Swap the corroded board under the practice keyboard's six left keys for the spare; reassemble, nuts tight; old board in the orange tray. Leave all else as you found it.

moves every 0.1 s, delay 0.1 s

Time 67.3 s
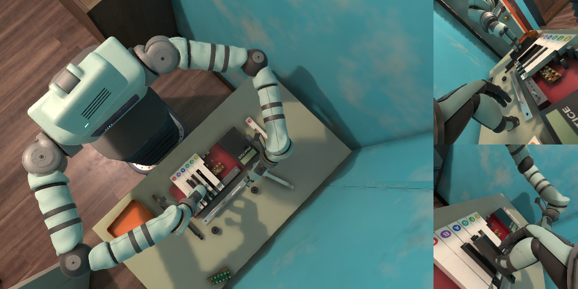C582 R485775243504600504571495570006t513529604i520547605m505547606e401719199 L532780260494599490555512582029t512482604i520440605m505439605e533736353

R469502458e465503492 L447499504500506501500
R470504459e467505494 L449500504501506500500
R471506459e470507496 L453500504501506500500
R474509463e475508498 L459502504500506501500
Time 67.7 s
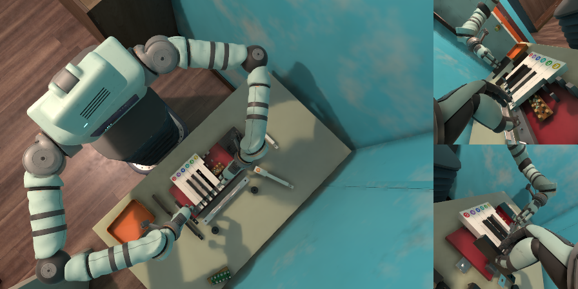C582 R471777223504600504571494570006t513529604i520547605m505547606e381721195 L507780262493599491563511577029t512482604i520440605m505439605e533735354

R477511468e481507499 L467502503500506501500
R481514475 L476503502501505500500
R486517481 L483505502501505500500
R491520487 L491508501500504500500
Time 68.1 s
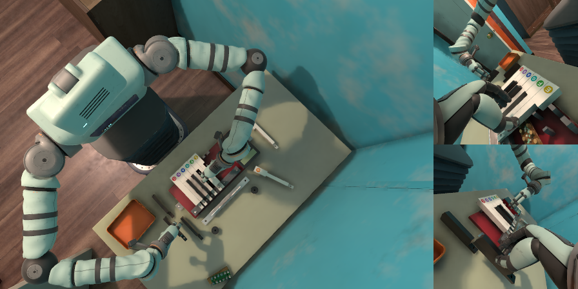C582 R462783209504600504571494570006t513529604i520547605m505547606e374724194 L494782263493599493569510571029t512482604i520440605m505439605e533737351

R495524494 L497514501
R498521499 L499514501
R499514501 L499511501
R499507501 L500505501
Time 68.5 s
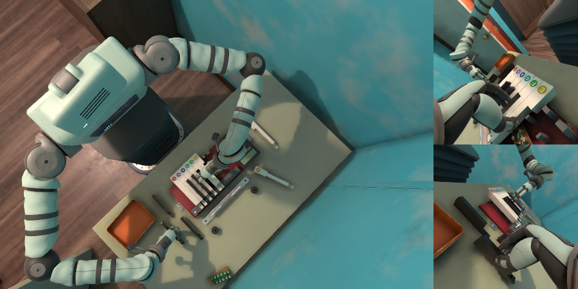C582 R460792206504600504571494570006t513529604i520547605m505547606e374730195 L493787263492599493571510570029t512482604i520440605m505439605e532741351

hold
Lm501498501
hold
R500499501 L499500501t500499500i500502500m501499501
L499500501t501497500i500503500m500502501
